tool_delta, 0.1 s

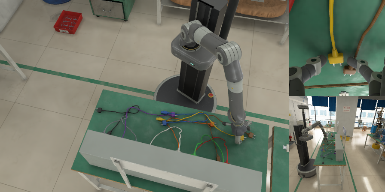R 549 1663 616, 32 94 -12, 42 -3 91, 45, tips 0 -35 175, 30 112 168, 0 33 178, -30 110 168. Base. Camera 2471, -4 87 49, 100 5 0

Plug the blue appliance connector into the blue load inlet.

R500500499500500500502t500499500i500510492m500501500r500512490 B500500500
